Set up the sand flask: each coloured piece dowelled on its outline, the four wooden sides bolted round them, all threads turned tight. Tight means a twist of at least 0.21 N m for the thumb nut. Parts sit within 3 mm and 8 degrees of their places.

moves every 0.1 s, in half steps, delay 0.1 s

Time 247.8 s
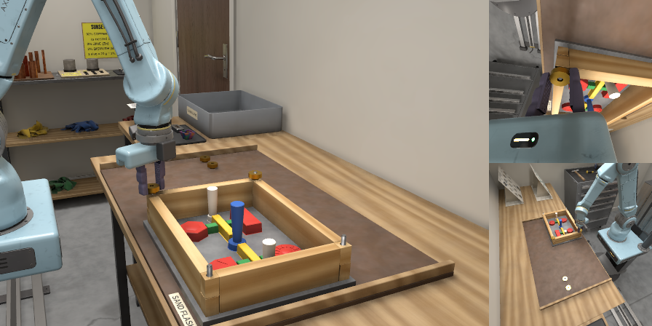C519 R455591468500600501575499566029e414468473

R504500489500610500500
R501500488500610500500
R499500487502610502500
R496500489502610502500
R494500491502610502500
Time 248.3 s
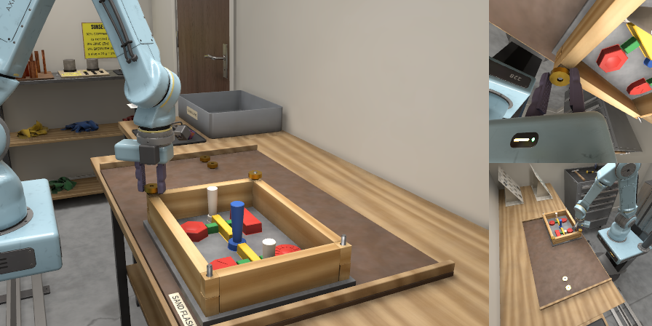C519 R456591464500600500594500467029e415470481

R491500492502610500500
R489500494500612500500
R488502498500610502500
R488502499502602502500
R494502501502564500500
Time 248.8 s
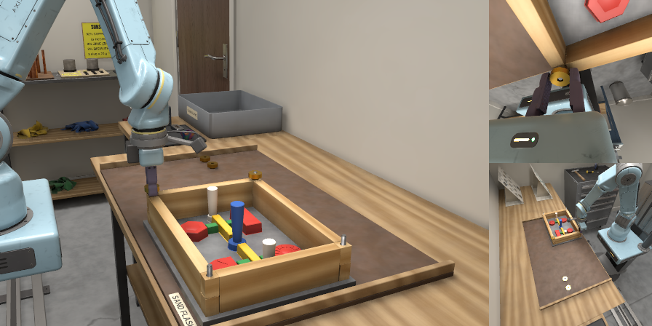C519 R453591462500600500519500402029e415473492

R498500502500522500500
hold
hold
R506502501500466500510
R511502498500428500507
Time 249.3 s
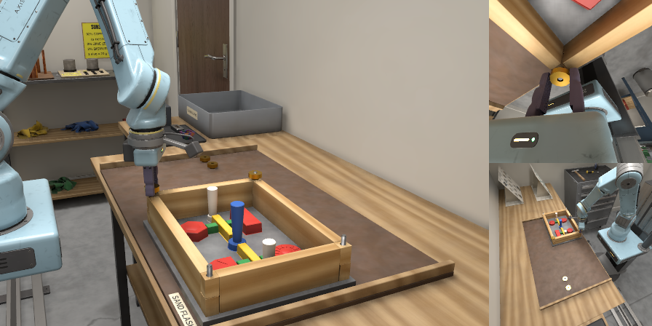C519 R452591462500600500502500400029e415475496

R514502501500404500500
R513500507500394498500
R512498511500386498500
R510498512500386500500
R507500516498386500500
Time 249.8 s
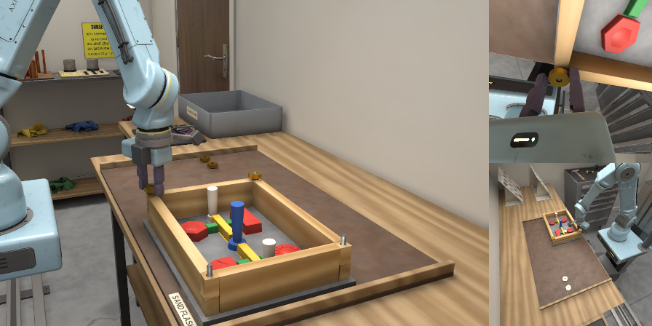C519 R456591463500600501583500444036e415472485

R505500515498388498500
R501500515500388498500
R497498516500390500500
R493500515498390500500
R489500514498390500500
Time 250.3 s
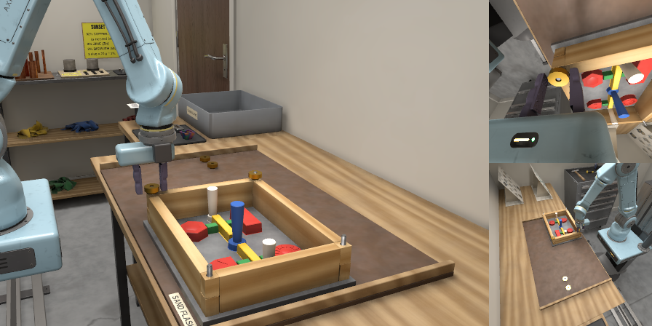C519 R456591468500600500588500547036e415469476

R488500510500390500500
R486500507500390500500
R485500503498388498500
R484500501498390498500
R484500499500388500500
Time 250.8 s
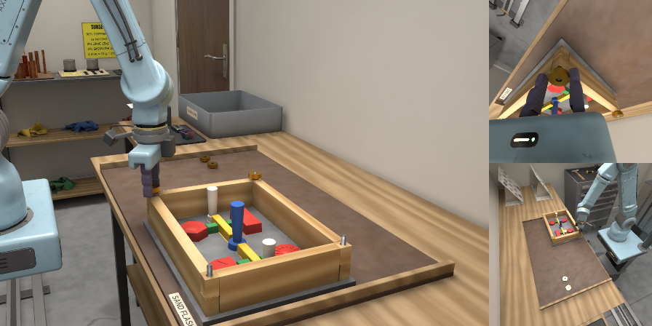C519 R452591470501600500502500600036e414467469

R485500495500388500500
R486500491498388500500
R488500489498388500500
R493500486500390500500
R495500485500390500500
